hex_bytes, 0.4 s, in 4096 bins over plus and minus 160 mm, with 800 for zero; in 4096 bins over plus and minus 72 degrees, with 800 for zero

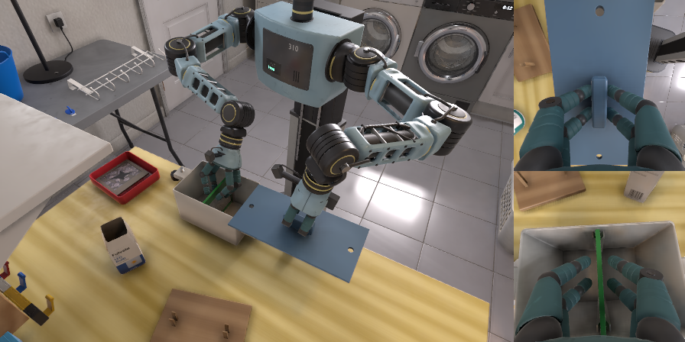R -114 648 591, -28 86 -43, -84 0 54, 22, tips 18 -19 131, 19 19 131, -19 19 131, -19 -19 131. L 89 560 423, -15 98 9, 50 0 87, 14, tips 19 15 131, 19 -15 130, -19 -15 130, -19 15 130. Base. Camera 756, -1 69 72, 100 1 0

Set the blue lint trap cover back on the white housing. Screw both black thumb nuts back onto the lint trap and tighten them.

9488136058117317D5CDC8008008008008008008007FF80E800800800800800800800800800FFF800800800800800800800800800800800800800800800
